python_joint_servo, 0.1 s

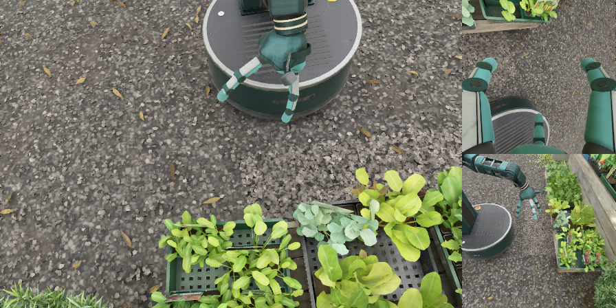R joints 16 0 86 15 -55 100, 446 -148 517, 16 -50 -85, -67 -69 28, 148, tips 0 -84 153, 73 42 153, -73 42 153. Torso joints 493. Camera 875 -201 1143, -42 -2 -91, 12 99 -8
arm.servo_j([0.280, 0.001, 1.502, 0.259, -0.968, 1.738])
arm.gripper.move(0.148)
arm.move_thumb(0.000, -0.084, 0.153)
arm.move_index(0.073, 0.042, 0.153)
arm.move_middle(-0.073, 0.042, 0.153)
torso.move(0.493)

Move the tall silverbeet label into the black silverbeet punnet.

arm.servo_j([0.298, 0.097, 1.383, 0.151, -0.874, 1.767])
